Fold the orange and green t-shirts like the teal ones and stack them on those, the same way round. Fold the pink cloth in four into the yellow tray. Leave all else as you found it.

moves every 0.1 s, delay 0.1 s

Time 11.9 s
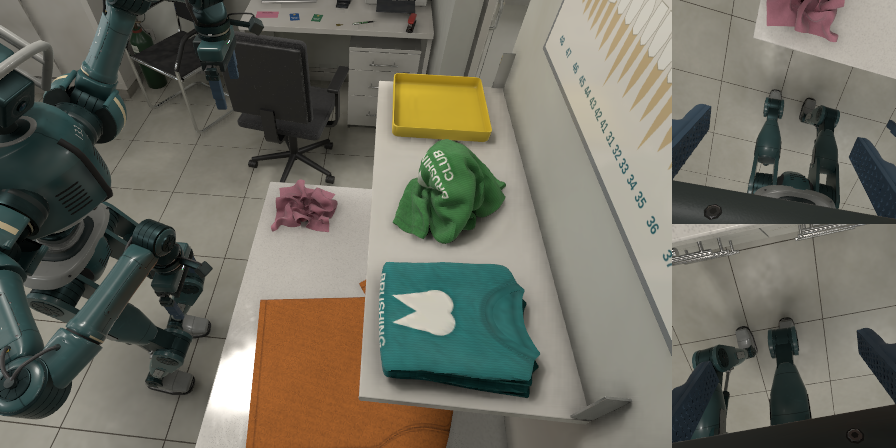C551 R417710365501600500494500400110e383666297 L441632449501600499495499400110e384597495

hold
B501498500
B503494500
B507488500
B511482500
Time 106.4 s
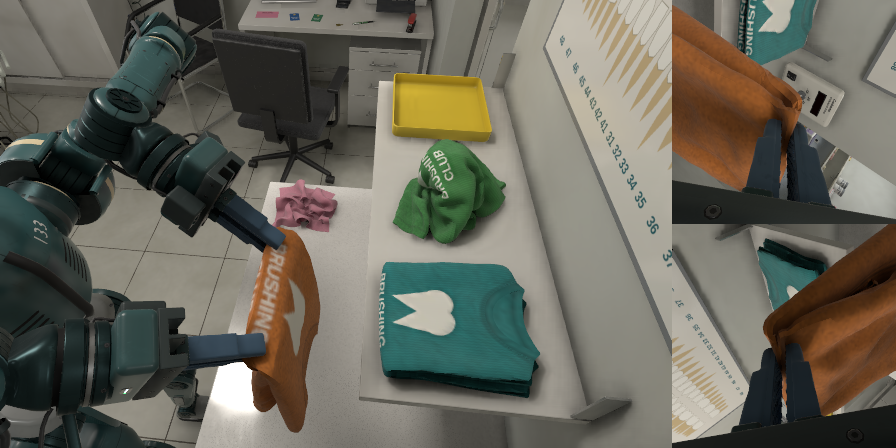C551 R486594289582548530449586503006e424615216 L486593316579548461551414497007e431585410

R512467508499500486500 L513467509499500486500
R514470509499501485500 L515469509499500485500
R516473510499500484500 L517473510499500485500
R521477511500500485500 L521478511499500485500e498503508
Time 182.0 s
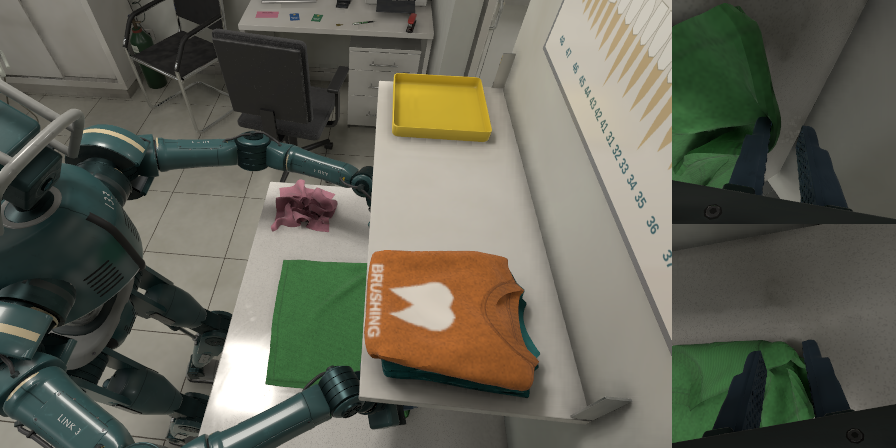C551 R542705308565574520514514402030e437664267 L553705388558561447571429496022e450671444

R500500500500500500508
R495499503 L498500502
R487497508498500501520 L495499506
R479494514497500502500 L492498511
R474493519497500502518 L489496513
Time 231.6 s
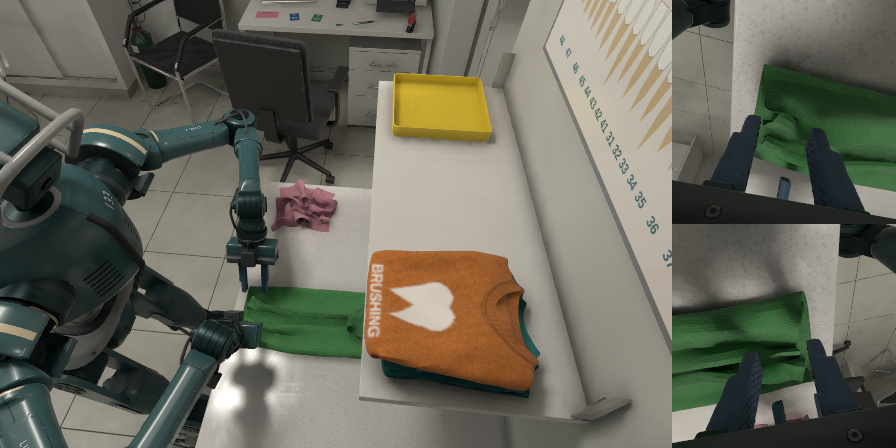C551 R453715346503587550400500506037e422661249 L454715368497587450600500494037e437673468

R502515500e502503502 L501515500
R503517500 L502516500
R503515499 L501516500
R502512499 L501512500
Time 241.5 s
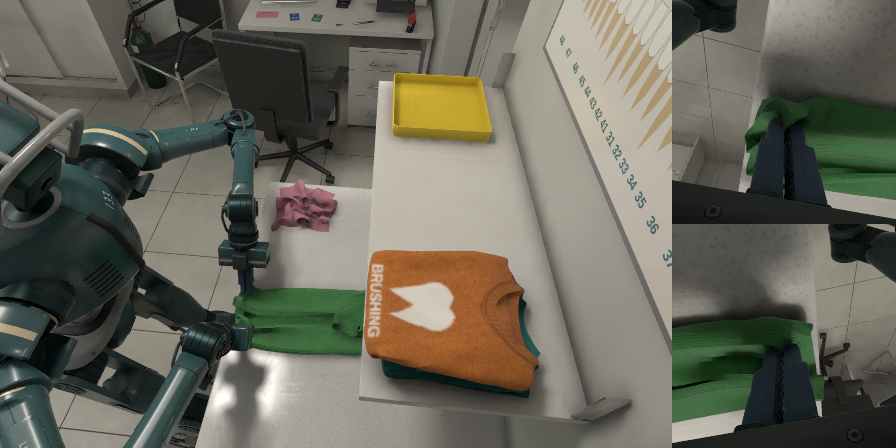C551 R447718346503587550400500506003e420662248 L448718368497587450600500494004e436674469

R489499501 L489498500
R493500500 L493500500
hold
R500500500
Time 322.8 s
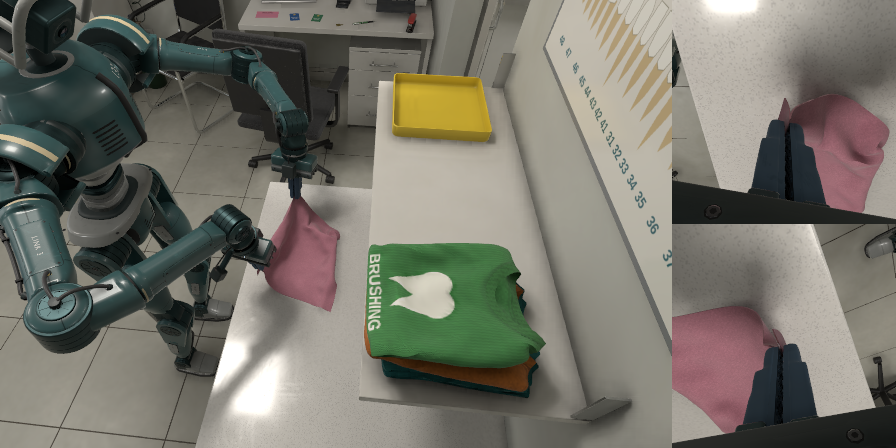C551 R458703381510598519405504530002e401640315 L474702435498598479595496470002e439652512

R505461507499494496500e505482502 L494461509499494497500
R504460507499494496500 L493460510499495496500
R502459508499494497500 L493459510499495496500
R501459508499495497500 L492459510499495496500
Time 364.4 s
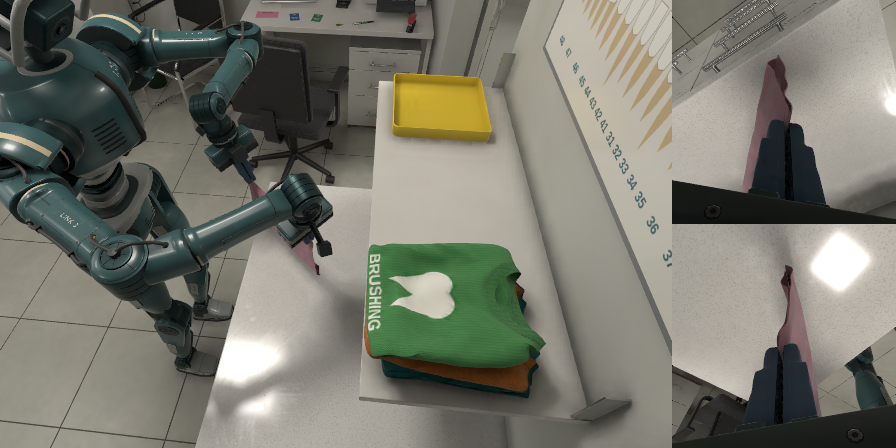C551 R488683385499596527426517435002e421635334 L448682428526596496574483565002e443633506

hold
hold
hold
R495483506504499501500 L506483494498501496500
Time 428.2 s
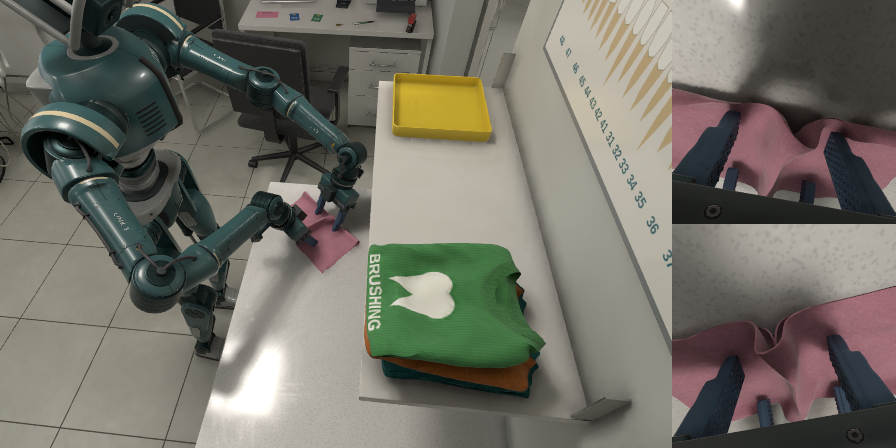C551 R483724418535589529436500577067e424657340 L495723428469591473564499423067e454653486

hold
L500502500500500500500
hold
R499503500500501500495 L500502500500500500495
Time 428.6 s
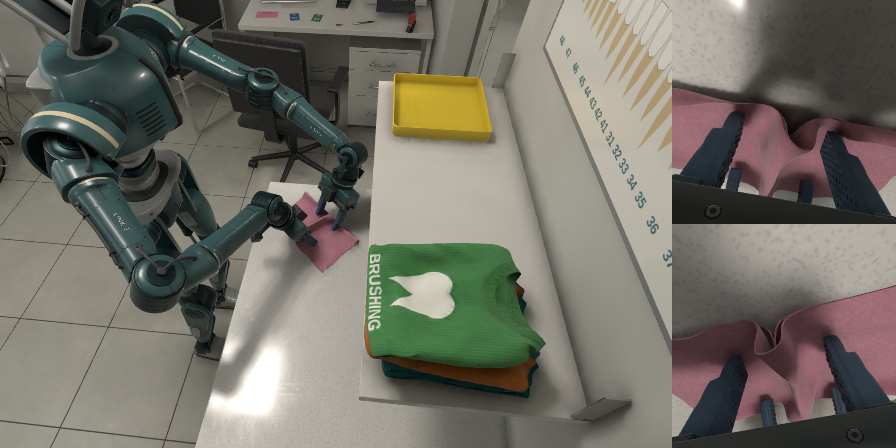C551 R483724418535589529436500577062e424657340 L496723428469591474564500423061e454653485

hold
R499503500500500501497
hold
hold
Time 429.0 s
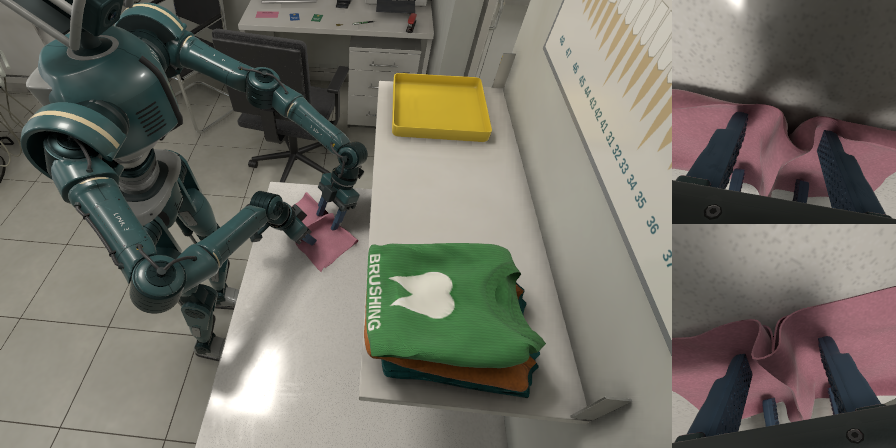C551 R483724418536589529437500577054e424657340 L496723428469591474564499423056e454653485

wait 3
R500503499500500500503
hold
hold
R500503500500500501497
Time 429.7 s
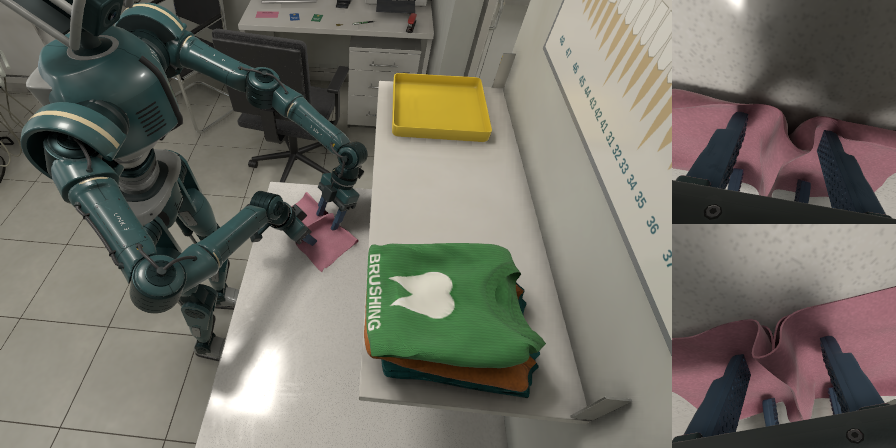C551 R483724418536589529436500577057e424657340 L496723428469591474564499423056e454653485

hold
hold
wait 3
R499503500500500500503
hold
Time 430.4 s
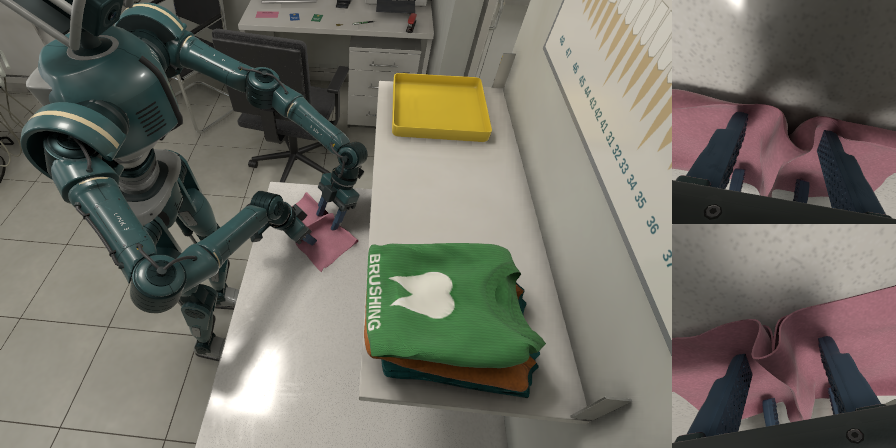C551 R483724418535589529436500577054e424657340 L496723428469591474564499423056e454653485

R500503499
R500503499500500501497
hold
hold
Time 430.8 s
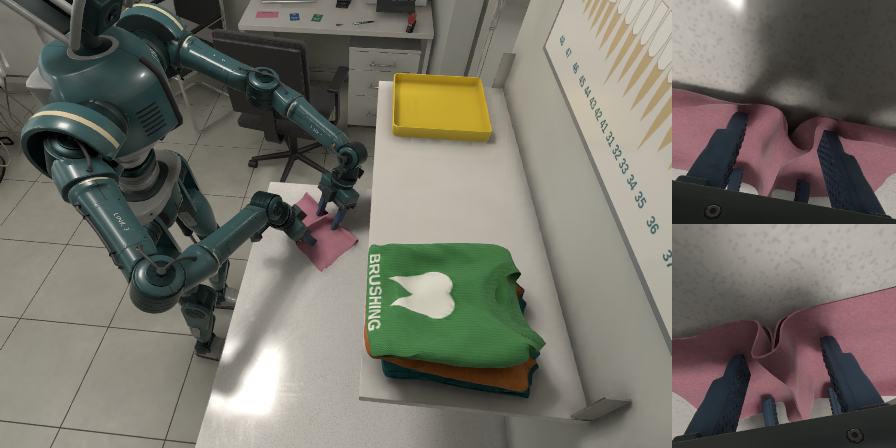C551 R483724418536589529436500577055e424657340 L496723428469591474564499423056e454653485

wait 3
R500503500500500501503
hold
R500503499
R500503499500500500497
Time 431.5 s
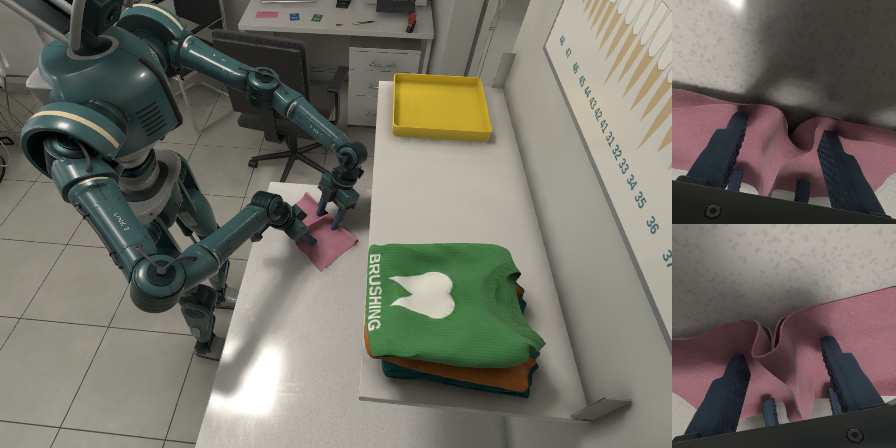C551 R483724418535589529436500577057e424657340 L496723428469591474564499423056e454653485

hold
hold
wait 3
R499503500499500501503
hold
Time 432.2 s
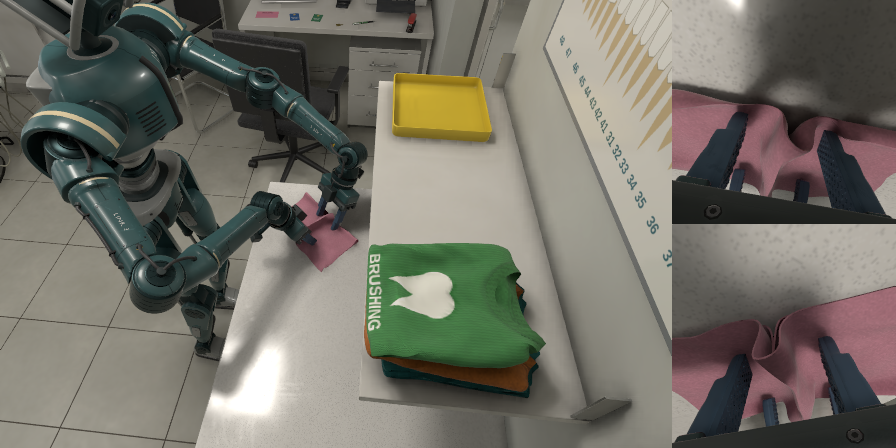C551 R483724418536589529436500577054e424657340 L496723428469591474564499423056e454653485

hold
R500503499500500500497
hold
hold
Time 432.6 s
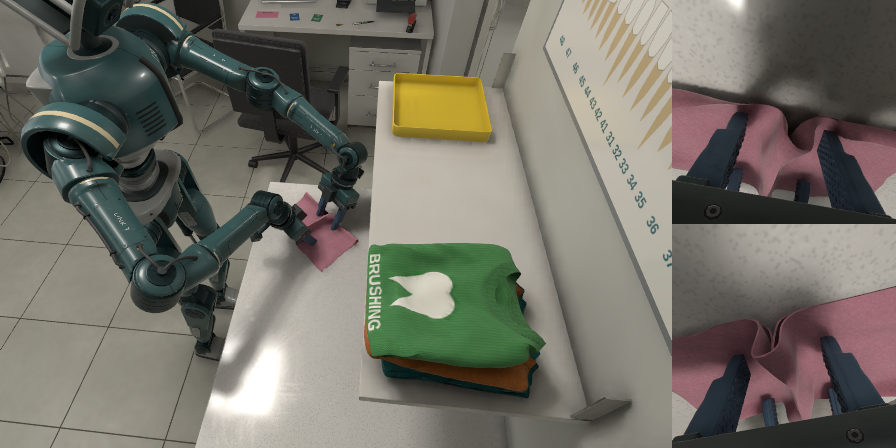C551 R483724418535589529436500577057e424657340 L496723428469591474564499423056e454653485

R500503499500500501500
hold
hold
hold
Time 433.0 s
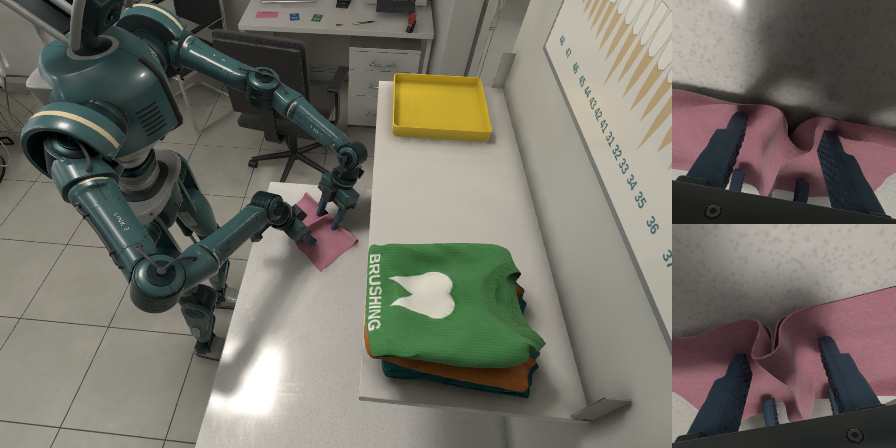C551 R483724418535589529436500577054e424657340 L496723428469591474564499423056e454653485

R500503500500500500503
hold
hold
R499503499500500501497
hold
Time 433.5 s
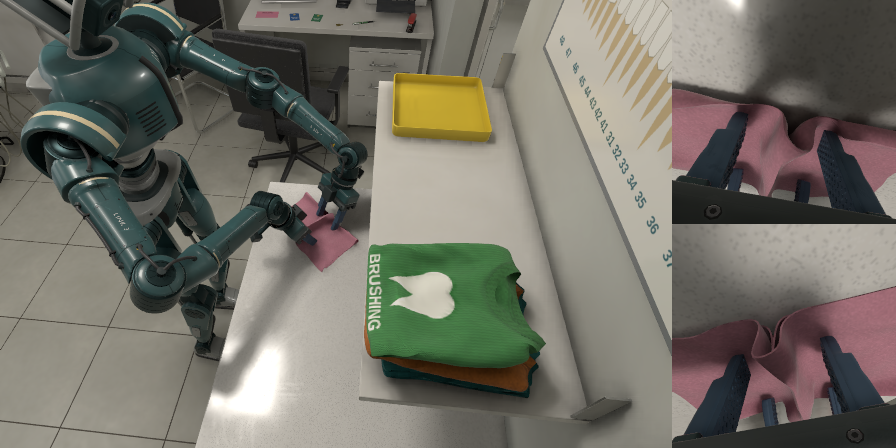C551 R483724418536589529436500577057e424657340 L496723428469591474564499423056e454653485

hold
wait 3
R500503500500500501497 L499502501501500500495
hold
L500502500
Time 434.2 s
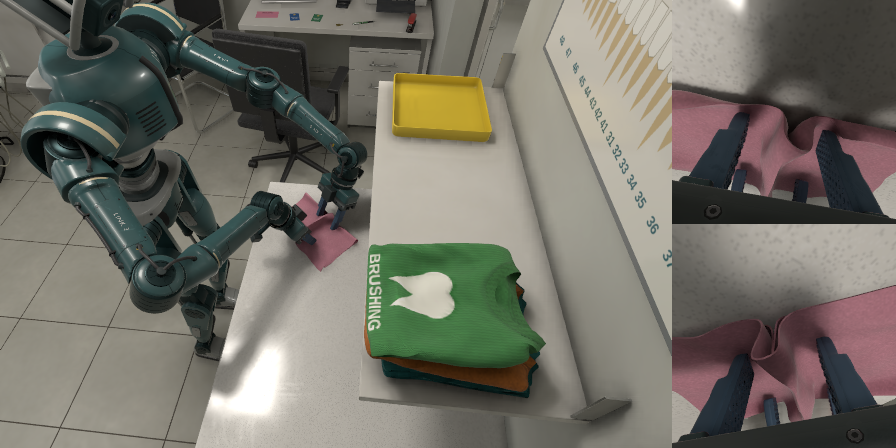C551 R483724418535589529436500577051e424657340 L495723428469592474564500423051e454653485

hold
R500503500500500500496 L500502500500500501496
hold
L500502501500500500497
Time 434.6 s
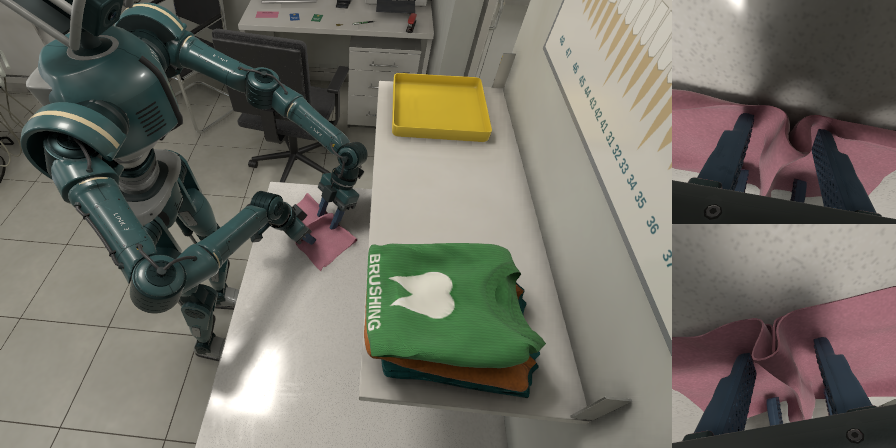C551 R483724418535589529436500577047e424657340 L495723428469591474564500423048e454653485

hold
hold
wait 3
L500502500500500501503
hold
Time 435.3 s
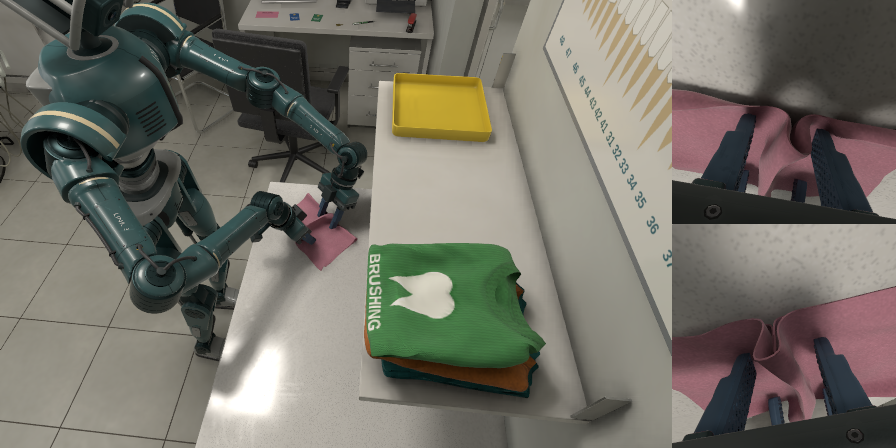C551 R483724418536589529436500577047e424657340 L495723428469591474564500423045e454653485

hold
L500502500501500500497
hold
hold
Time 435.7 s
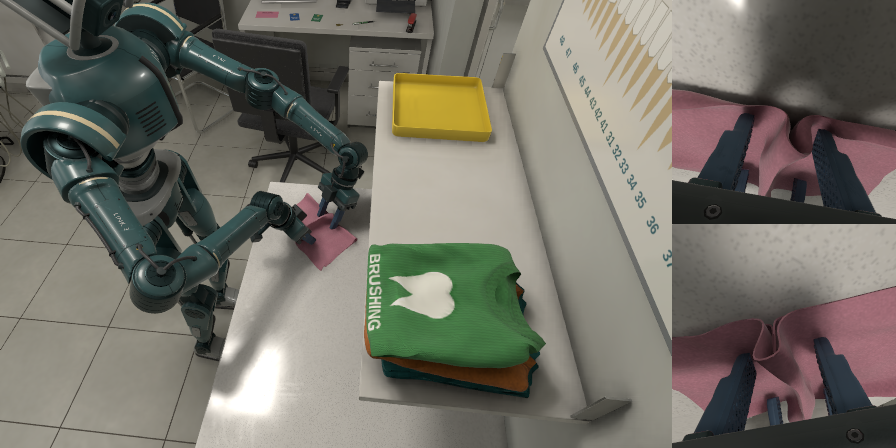C551 R483724418536589529436500577047e424657340 L495723428468591474564500423044e454653484

L500502501500500500500
hold
hold
L500502500500500500503
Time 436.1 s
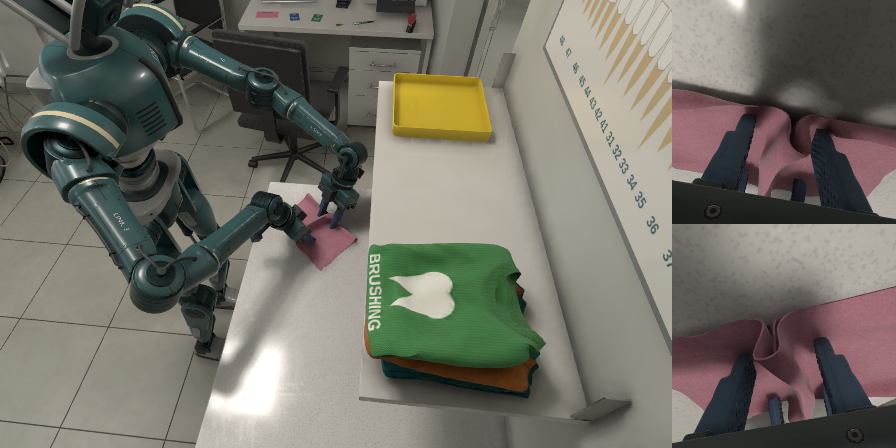C551 R483724418536589529436500577047e424657340 L496723428469591474564500423045e454653484

hold
hold
L500502500501500500497
hold
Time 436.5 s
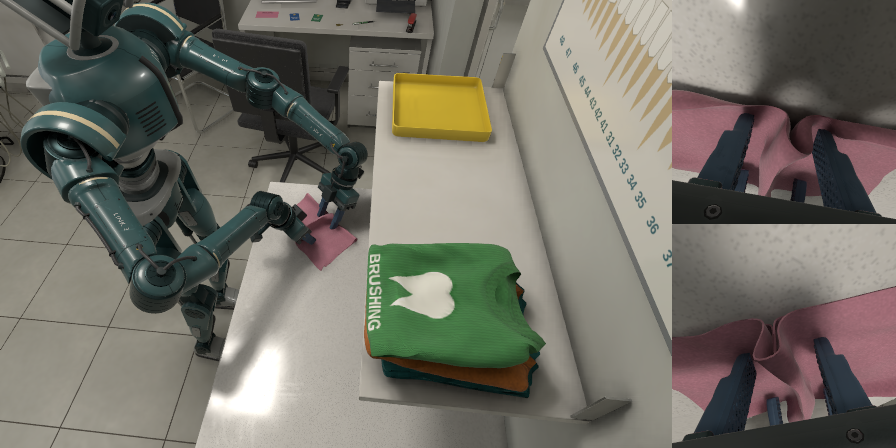C551 R483724418536589529436500577047e424657340 L495723428469591474564499423047e454653485

hold
hold
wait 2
L500502501500500501503
hold
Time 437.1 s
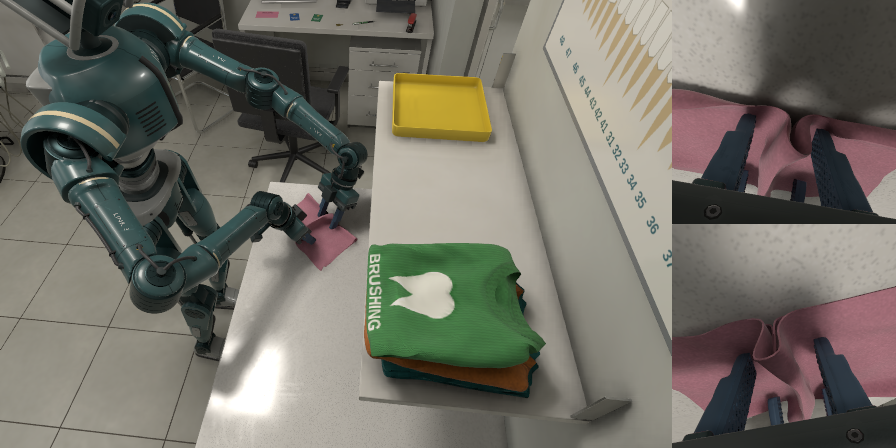C551 R483724418536589529436500577047e424657340 L496723428469592474564500423045e454653484

L499502500500500500497
hold
hold
hold
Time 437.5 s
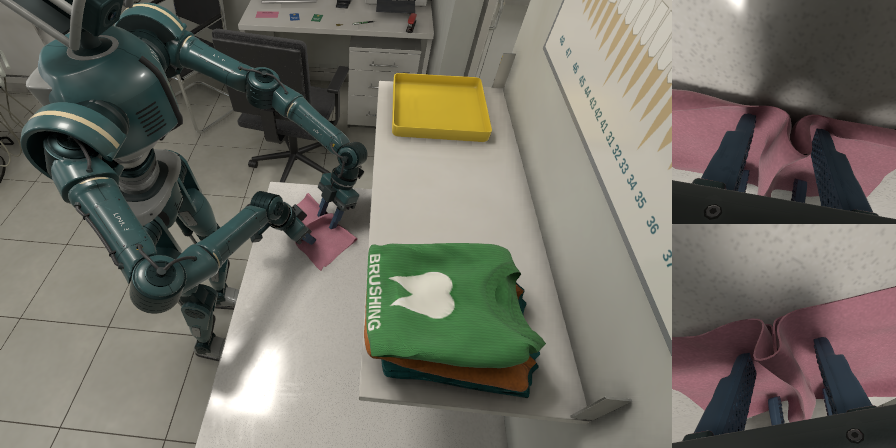C551 R483724418536589529436500577047e424657340 L495723428469591474563500423045e454653485

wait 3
L500502500500499501503
hold
L500502500500500500500
L500502500500500500497
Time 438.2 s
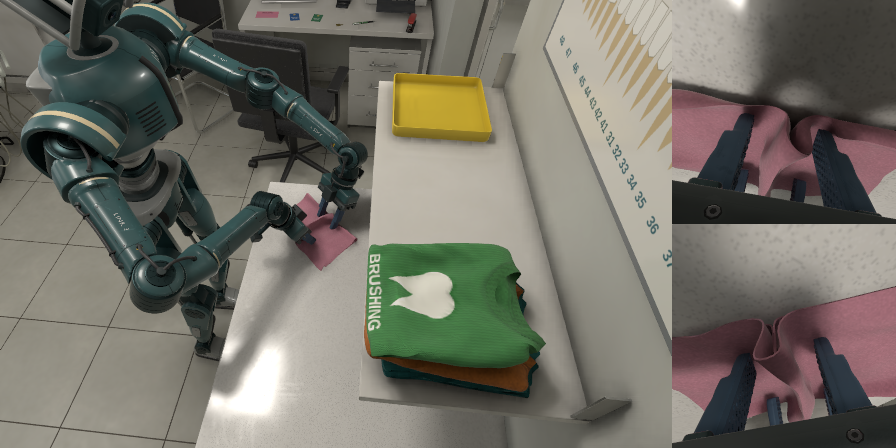C551 R483724418536589529436500577047e424657340 L495723428469591474564500423047e454653485

hold
hold
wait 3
L500502501501500500503
hold
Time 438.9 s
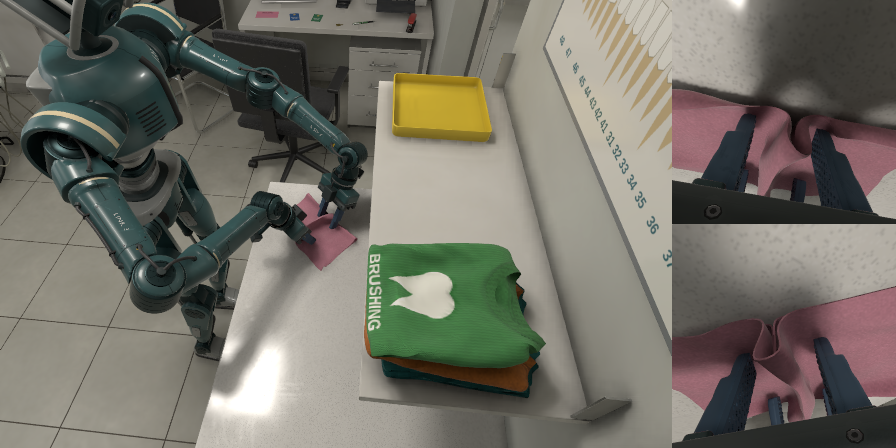C551 R483724418536589529436500577047e424657340 L495723428469591473564500423045e454653485

hold
L500502500500500500497
hold
hold
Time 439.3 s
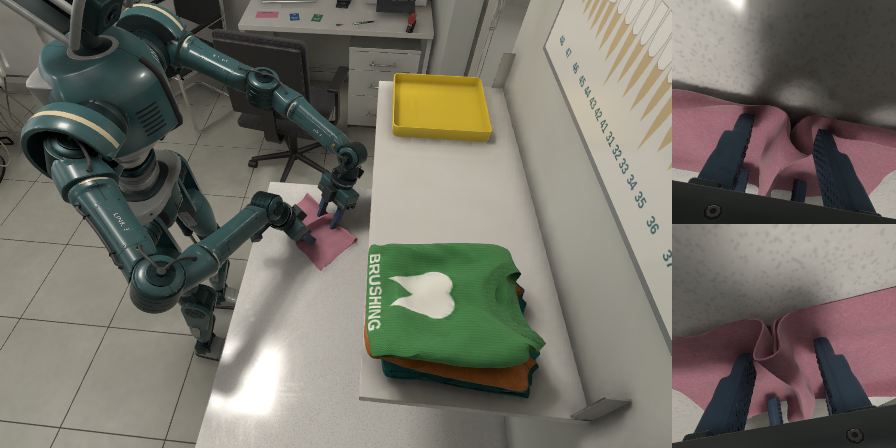C551 R483724418536589529436500577047e424657340 L495723428469591474564500423045e454653485

hold
R499503499500500501495 L500502500500500500497
hold
R500503500
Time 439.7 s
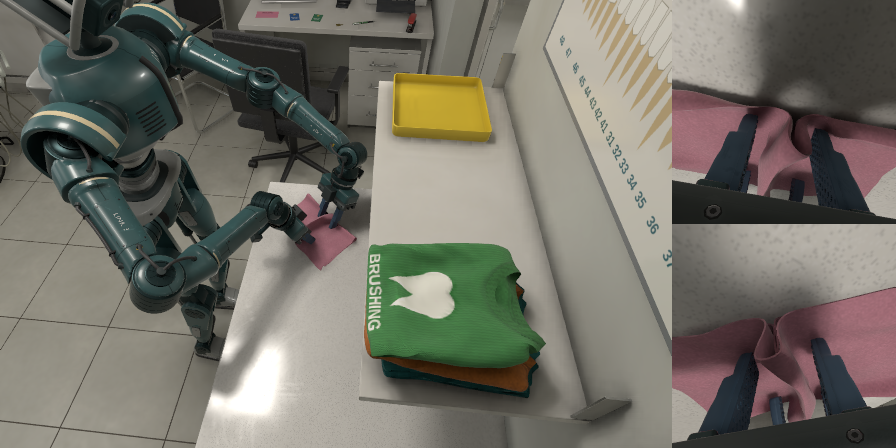C551 R483724418535589529436500577043e424657340 L495723428469591474564500423042e454653485

R500503500
R500502500500501500494 L500500501500500501494
R500500500 L500499500
R499499500500500501490 L500498500500500500490
L500498500
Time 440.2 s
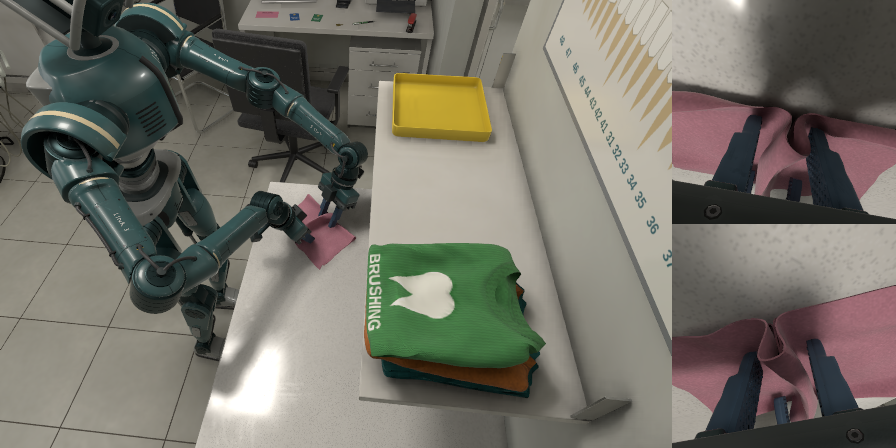C551 R483724418536589529437500577037e424657340 L495723428468591474564500423036e454653485

hold
hold
R500500500500500500492 L500500499500500500492
hold
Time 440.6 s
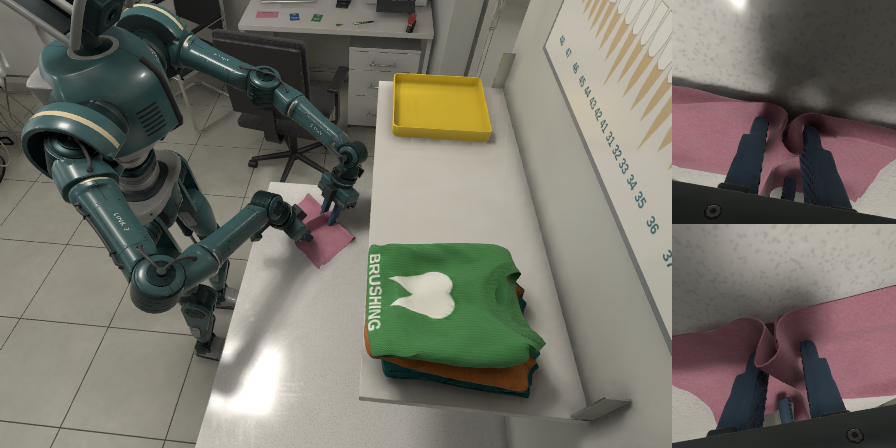C551 R483723418535589529436500577027e424657340 L495723428469591474564500423026e455653486

L500500500
hold
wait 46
R500500500500500500491 L500500500500500500492
hold
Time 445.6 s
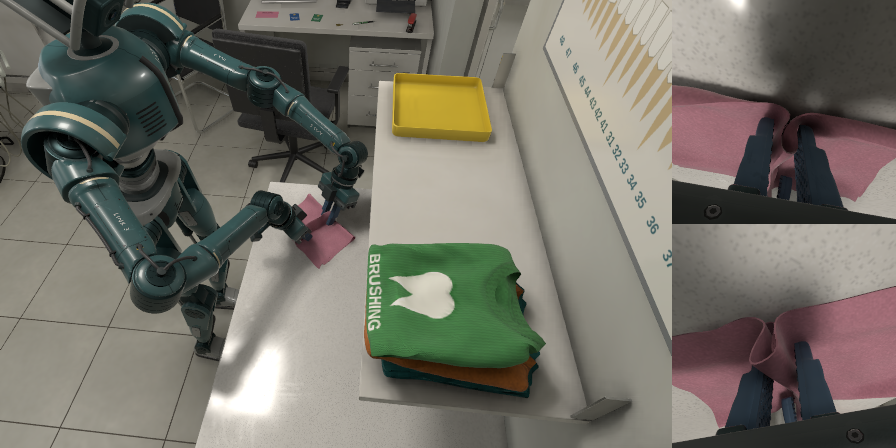C551 R483723418535589529436500577019e424657340 L495723428469591474564500423018e455653486

hold
hold
R501500500500500500495 L500500500500500500495
L500500500500500500495
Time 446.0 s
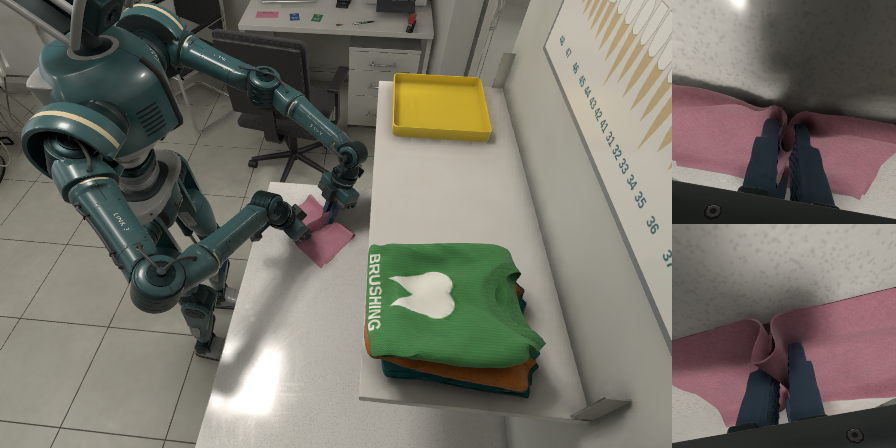C551 R483723418535589529436500577009e424657340 L495722428469591474564500423010e455653486

R500500500
hold
hold
R500500500500500500490
hold
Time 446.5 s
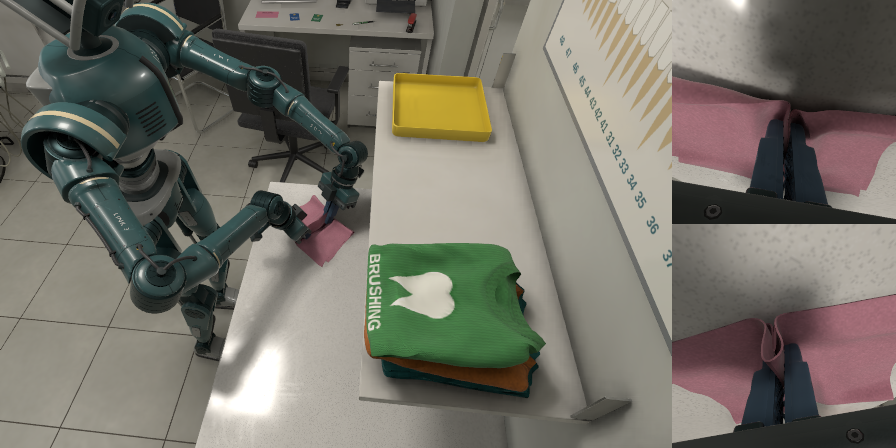C551 R483723418535589529436500577004e424657340 L495722428469591474564500423004e455652486

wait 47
R499496500498500499500 L499497500499499499500
R498492500496499497500 L497493500497499497500
R496488500495498496500 L496488501496498496500
R495486500495498496500 L495485501495498496500
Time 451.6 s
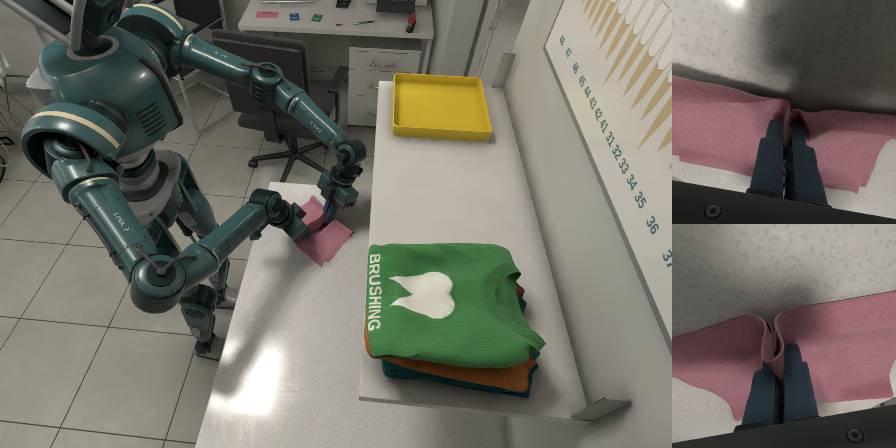C551 R483722418536589528436502577004e424656340 L495722428470591473564498423004e457651491

R495484500495498495500 L493483500494498495500
R494482500494498495500 L492481501493498495500
R492479500493497495500e503489498 L491479502494497496500
R490476501494495496500e503486498 L489476502494496497500e503484531
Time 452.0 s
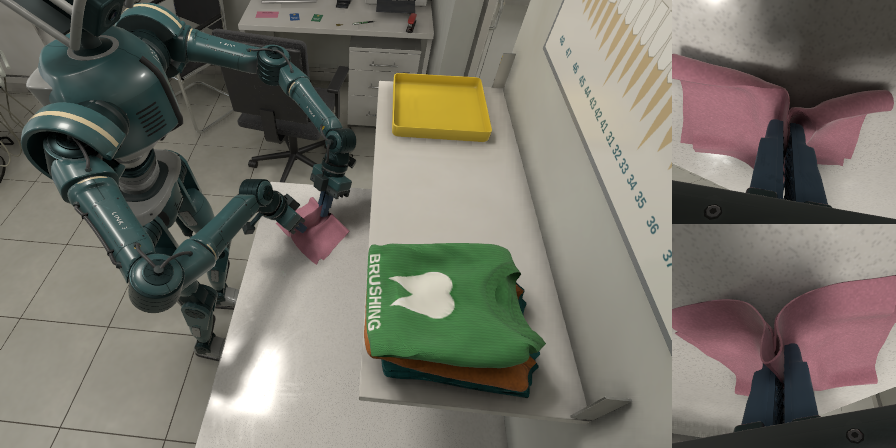C551 R480715418542588522434513574004e424654339 L492714428478591464566487426004e460648506

R488473501495494497500 L485474503495494497500
R486470502495493498500 L483472504495493498500
R486467503494492498500 L483470505495493498500
R487466503494492499500 L484468506494493498500
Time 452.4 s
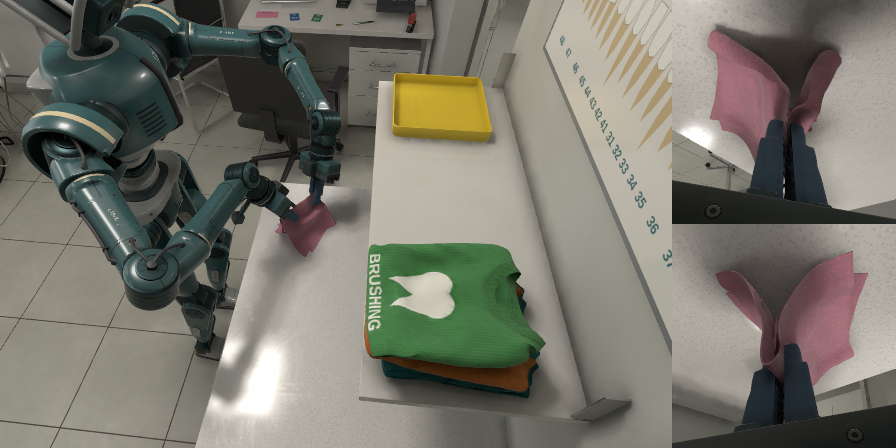C551 R476706418545587519430521569004e425648337 L487705429485589457570479432004e460640519

R491465503495492498500 L486466507495492498500
R496463504495491497500 L489464508495491498500
R499461507495491497500e509477505 L492462510495491497500
R500459511496491497500e511477508 L493461514496491497500
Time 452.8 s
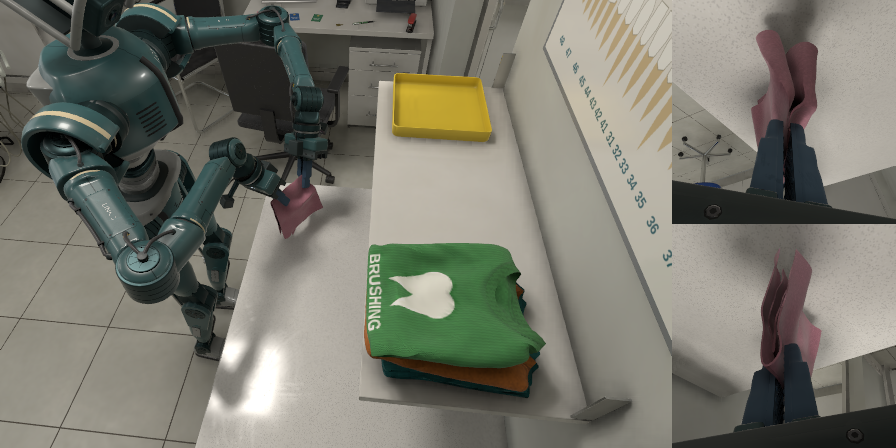C551 R471689420546587517423529557004e426641337 L480689432494585448577471443004e458633531

R500458515496490497500e513475510 L494460517496491497500
R501457516496490496500 L494459518496490496500
R502455517495490496500 L496457519496490496500
R502455518495489496500 L497455519495490496500e483478525
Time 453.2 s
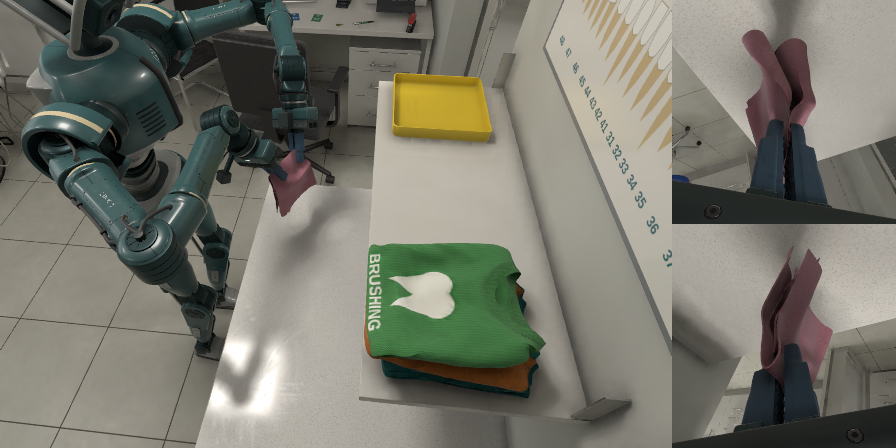C551 R471674424547586518418535545004e431631341 L478675438504582443582465455004e453623543

R502455517495489496500 L500456519495490496500e482478523
R503454516496490494500 L502454517496490495500
R506452514497492491500 L506452515496492492500
R511450512497493489500 L510449513497493489500
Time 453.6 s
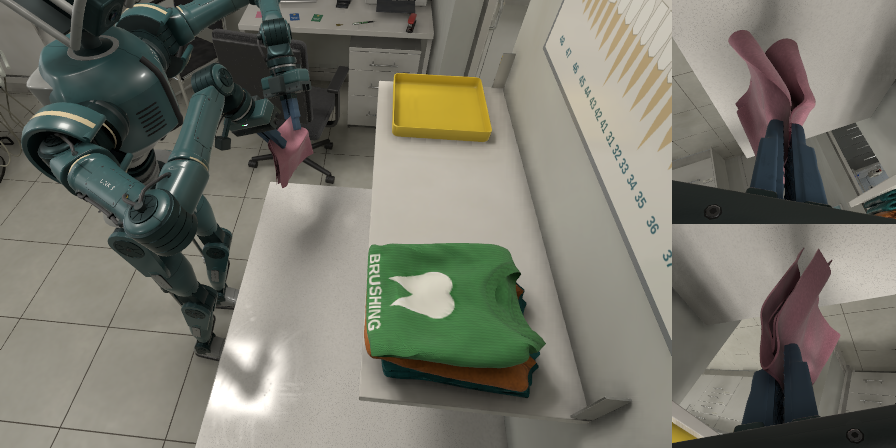C551 R472652432551584520415544528004e436621347 L477654447520577440585456471004e446614553

R517448511497494487500 L514447512497494487500
R521447511497494487500 L518446512497494487500e487481507
R525448510497494487500 L522448511497494487500e489483504
R527451509497494487500 L525450511497494487500e491485502
